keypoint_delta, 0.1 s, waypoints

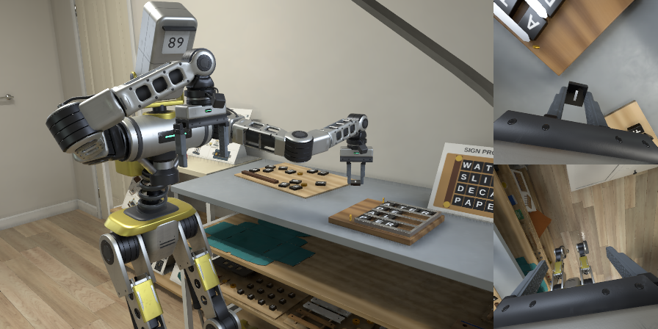R -105 212 944, 0 100 0, -70 0 -71, 110. L 374 435 1458, 0 100 1, -98 0 22, 33. Base. Camera 519, -1 24 97, 100 4 0

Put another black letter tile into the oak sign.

R499500499 L506502437511499509486499487 B500500500
